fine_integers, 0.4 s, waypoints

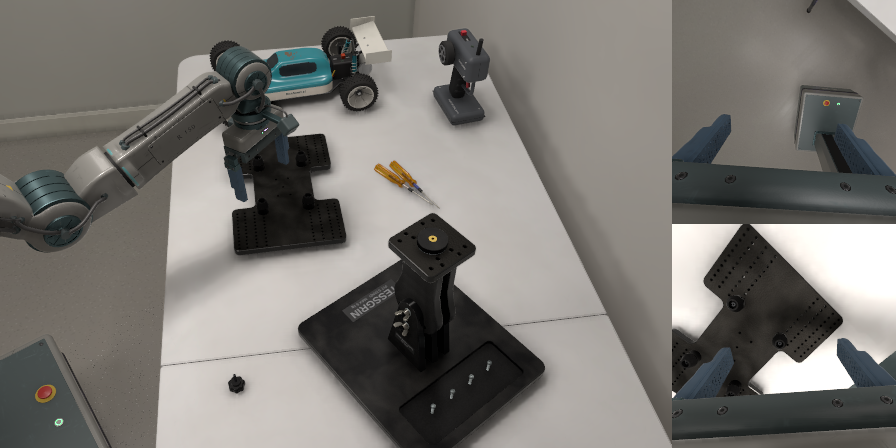R 703 -209 872, 1 -8 -100, -94 -35 2, 110. L 451 379 1185, 0 0 -100, 0 -100 0, 110. Camera 300 -1018 1691, 39 56 -73, 81 -58 -1
70262,-20881,87196,25297,-17642,831,11000,45059,37941,118549,31412,3,-31,11000

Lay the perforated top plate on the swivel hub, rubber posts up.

70520,-18886,87488,26761,-16360,-21,11000,45040,37926,118559,31422,4,-15,11000
